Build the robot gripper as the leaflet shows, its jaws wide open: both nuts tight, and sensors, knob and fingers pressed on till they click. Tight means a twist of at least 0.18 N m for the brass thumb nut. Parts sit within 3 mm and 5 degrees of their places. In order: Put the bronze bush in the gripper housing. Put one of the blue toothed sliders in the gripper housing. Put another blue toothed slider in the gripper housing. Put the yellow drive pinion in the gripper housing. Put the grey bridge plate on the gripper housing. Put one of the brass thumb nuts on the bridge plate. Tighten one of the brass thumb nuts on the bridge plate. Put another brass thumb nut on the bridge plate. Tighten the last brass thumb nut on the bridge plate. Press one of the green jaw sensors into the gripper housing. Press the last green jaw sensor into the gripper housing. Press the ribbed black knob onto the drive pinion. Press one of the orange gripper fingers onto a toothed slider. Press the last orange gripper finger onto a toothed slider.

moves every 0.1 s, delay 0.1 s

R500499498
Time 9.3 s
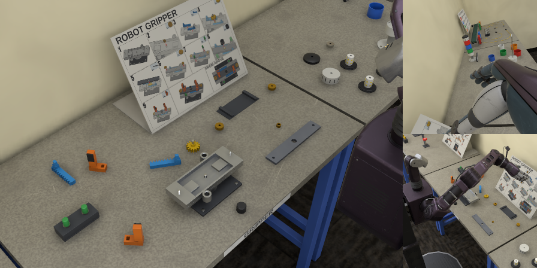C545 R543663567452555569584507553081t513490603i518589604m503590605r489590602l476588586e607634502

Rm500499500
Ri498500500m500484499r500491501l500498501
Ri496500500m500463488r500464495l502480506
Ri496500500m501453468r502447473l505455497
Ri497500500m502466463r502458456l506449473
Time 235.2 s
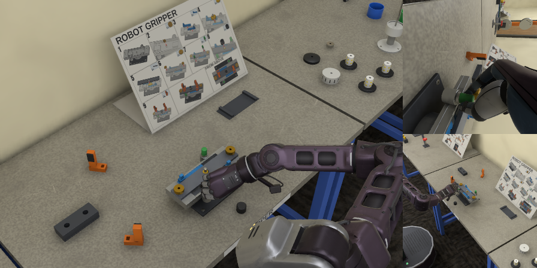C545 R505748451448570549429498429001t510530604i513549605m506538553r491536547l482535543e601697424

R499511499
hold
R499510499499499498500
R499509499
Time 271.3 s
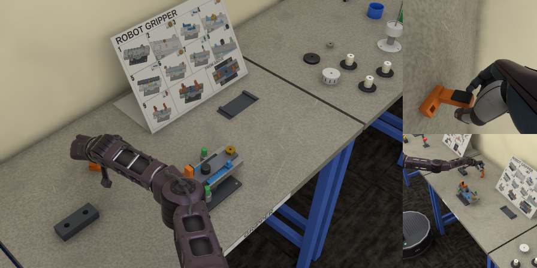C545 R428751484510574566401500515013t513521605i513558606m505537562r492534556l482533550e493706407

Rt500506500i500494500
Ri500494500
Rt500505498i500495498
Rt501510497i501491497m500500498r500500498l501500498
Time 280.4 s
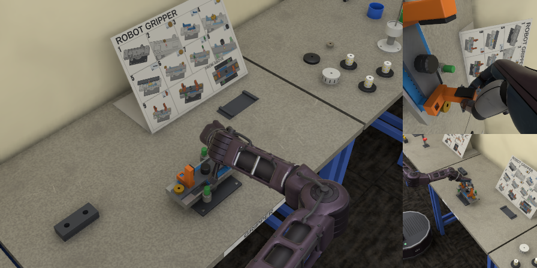C545 R515735478545575549428498569002t512534603i512560606m506538552r491536547l482535543e557690392

hold
R498500499
R498502500
R499504500
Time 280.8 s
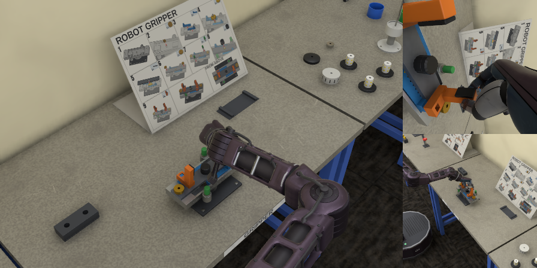C545 R515735478545575549428498569002t511534602i512560606m506538552r491536547l481535542e557690392

R500505499
R501506497t505529482
R502507496
R503509496
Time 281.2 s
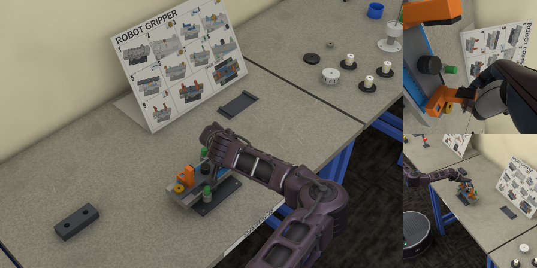C545 R515736478545575549428497569002t509535602i512560606m506538552r491536547l481535542e556690392

R504512496
R504512497
R503512497
Rt510527484
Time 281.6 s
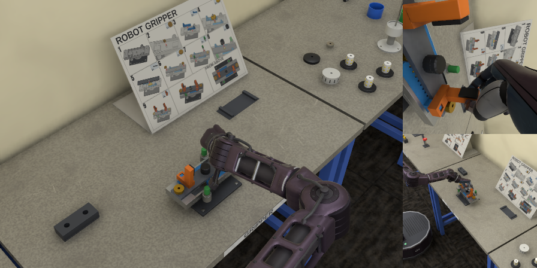C545 R515737477544574550428496569001t506537601i512562606m506538552r491536547l481535542e557690391

R502509499
R501505500
R499500502
R498496503
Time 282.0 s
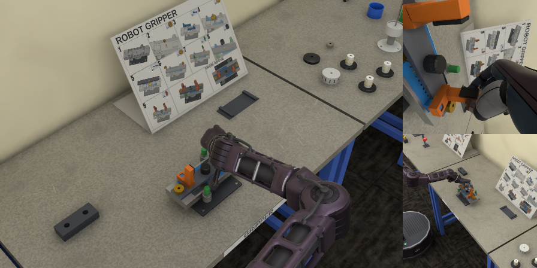C545 R515737477544575550428496569001t507536601i512562606m506538552r491536547l481535542e557690392

R498493502
R498492501
hold
hold
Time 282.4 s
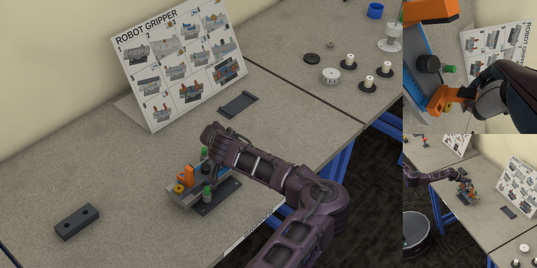C545 R515735478545575549428498569001t509535602i512561606m506538552r491536547l481535542e557690392

hold
Rt507529482
R500496499
R500493498501500501500
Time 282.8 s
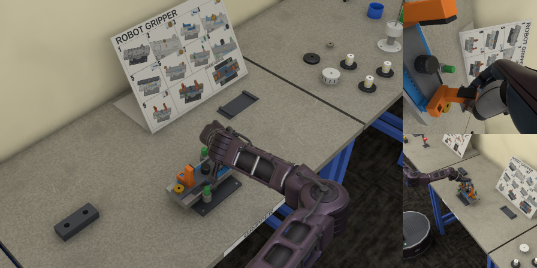C545 R515735478545575549428498569001t508536602i512561606m506538552r491536547l481535542e557690392

R501492497502500503500
R502494497502499505500
R502496497502499505500
R502497497502499505500
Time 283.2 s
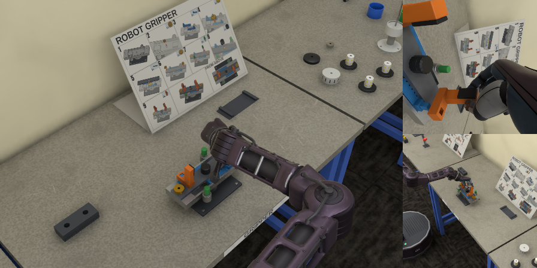C545 R515733477541576551428493569001t506536601i512561606m506538552r491536547l481535542e558689391

hold
hold
R499500499
hold
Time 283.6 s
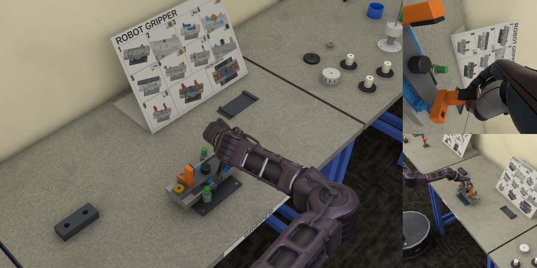C545 R516732477538576552428490568000t505536601i513560606m506538552r491536547l481535542e560689389

hold
R499500499501502502500
R499500499502504505500t513528483
R499501499504507508500
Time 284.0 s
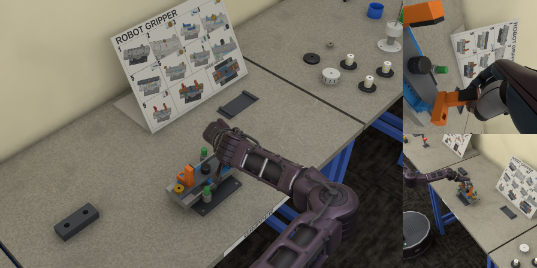C545 R516732477538577552429488569000t504536601i513560606m506538552r491536547l481535542e560689389

R499502498506509510500
R499502498505508508500
R499501499504506506500
hold
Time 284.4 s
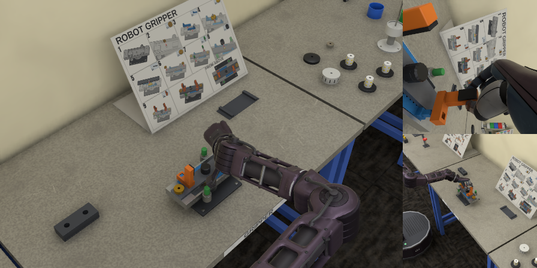C545 R515733477534577553439475576000t504536601i513560606m506538552r491536547l481535542e560689389

hold
Rt514529482i508458479
hold
hold
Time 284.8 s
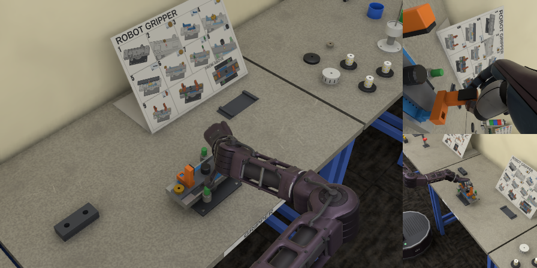C545 R515733477534577553440474576000t505536601i513560606m506538552r491536547l481535542e560689389

R500499499500501501500
R500500499
R499500499501502502500
hold
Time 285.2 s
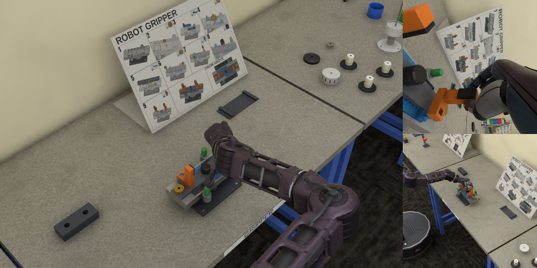C545 R515733477534578553441473576001t507536602i513560606m506538552r491536547l481535542e560689389

R499501499501501501500
hold
R500502500
R500503500
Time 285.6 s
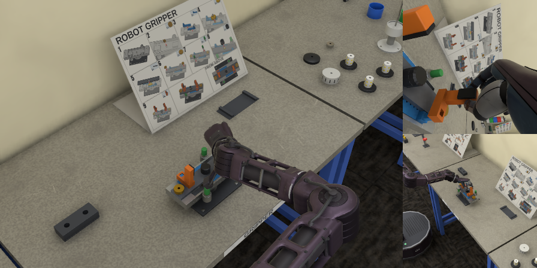C545 R515734476533578553443472577001t507536601i513560606m506538552r491536547l481535542e560689389

R499504500
R499504499
hold
hold
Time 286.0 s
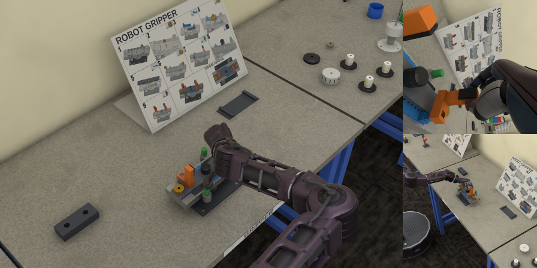C545 R515734476533577554443472577000t506537601i512561606m506538552r491536547l481535542e560689389

hold
R501500500
R501498500
R500496500
R500495499
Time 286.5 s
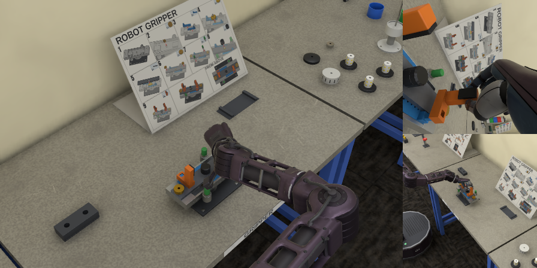C545 R515734477533578553443472577000t506537601i512561606m506538552r491536547l481535542e560689389

R499495499
hold
hold
hold
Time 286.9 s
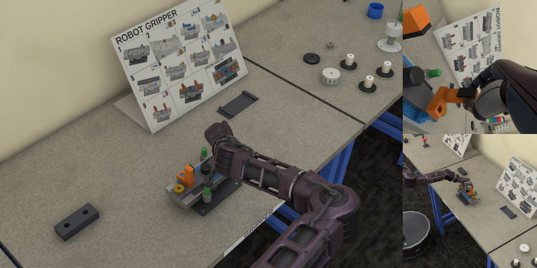C545 R515733477533578553443472577001t509536602i512561606m506538552r491536547l481535542e561689388

R500500499499498498500
R500500499498495496500
R501500500496491494500
R501499500495488493500
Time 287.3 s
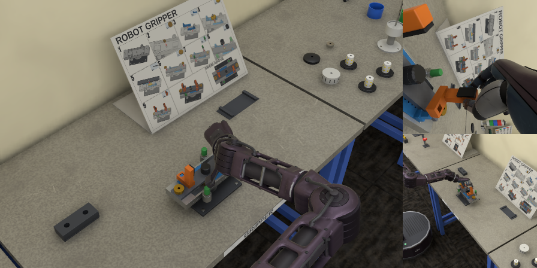C545 R515733477534578553439475575001t509536602i512561606m506538552r491536547l481535542e561689388

R501499500495489493500
R500499500497492495500
hold
Rt506529481
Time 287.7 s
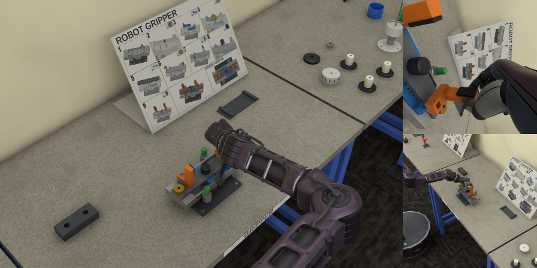C545 R516733477533578553428485567001t511536602i512561606m506538552r491536547l481535542e561688388

hold
hold
R499499499499499498500
R499499499498498497500
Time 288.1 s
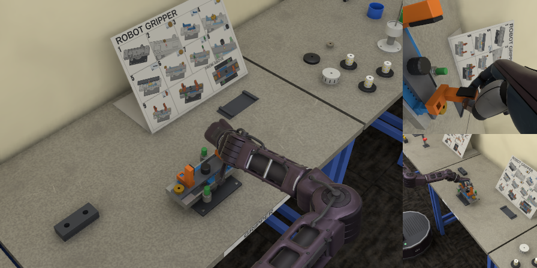C545 R516733477533578553427485567001t510536602i512561606m506538552r491536547l481535542e561688388

R499499499497496495500t506529482i509457478
R499499499497495495500
R499499499498495495500
R500500499498497496500
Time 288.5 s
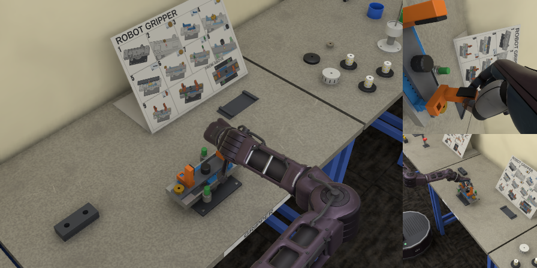C545 R516733477535578553423493563001t510536602i512561606m506538552r491536547l481535542e560688389

Rt505529482
R500501499
R499501499
R499502499
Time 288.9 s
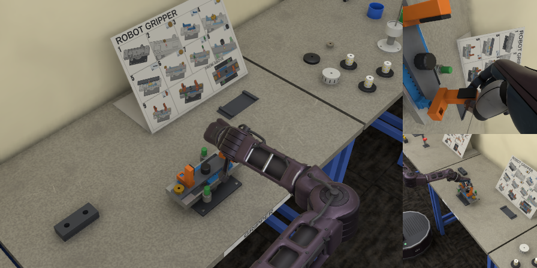C545 R516733477536577552422495562000t505536601i513560606m506538552r491536547l481535542e560688389

R499502499
R499503499
Rt516527484i506460479
Rt520526485i505464481
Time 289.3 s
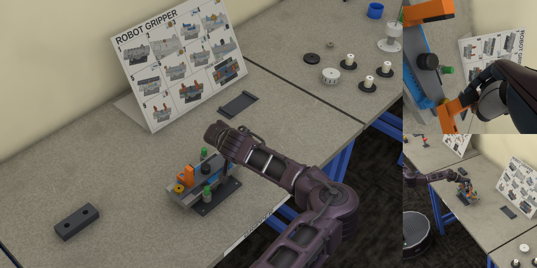C545 R516734477536578552422495562000t494538598i515551605m506538552r491536547l481535542e560688389

Rt524526487i505470480
hold
hold
R499501499t526527488i504478485
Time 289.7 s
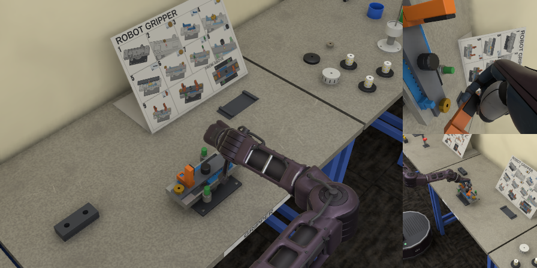C545 R516734477536578552422495562000t488539596i516535599m506538552r491536547l481535542e560688389

R500503499i504483488
R499504499t523522490i502492496
R499504500t510513493i499503504r500501500
Rt504482511i494525517m499497510r501498509l501498508
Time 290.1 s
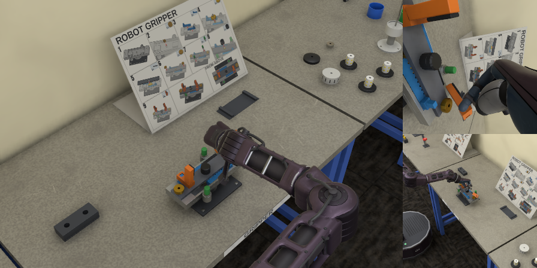C545 R516736477536577552422495562000t509552594i519521590m506540553r491536547l481535542e560689389

Rt504482510i495522515
Rt504486507i496517510
Rt505494502i499507503m500500503
Rt505501500i500500499m501500498r500500498l500500498
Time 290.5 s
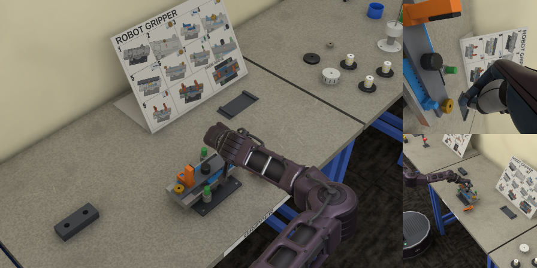C545 R516736477536577552422495562000t508543601i516532601m505537562r492534556l482533550e560689389

Rt505494502i499507503l501500498
Rm500500497r500500497l501500498
Rt504495502i499507504m500500497r500500498l500500498
Ri500507503r500500498
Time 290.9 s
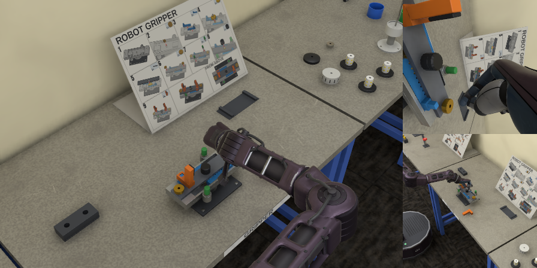C545 R516736477536577552422495562000t507542601i516533601m505537559r492534553l483533548e560689389

R499496499t504494502i500508503m500500499
R499489499t504487503i500516505m500500502r499500501l500500501
R499480499t503480503i499524505m500500504r499501503
R500472499t503479503i499524504m500500504
R500471499t502486501i499515500r500500502l500500501
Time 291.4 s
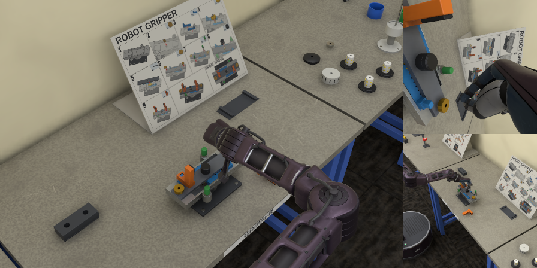C545 R516732477536577552422495562000t509532603i516545605m505537560r491534553l482533548e560688389

R500476499i498507499l500500501
R499485499t501497500r500500501l500500502
R499493499i499501500r500500501
hold
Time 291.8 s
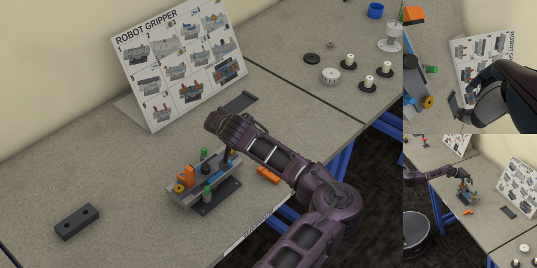C545 R516723477536577552422495562017t511519604i514560605m505537562r491534555l482533549e561687388

Rt501500500
Ri499500500
hold
Rt501500501 B499497499
B498491498
B497483496
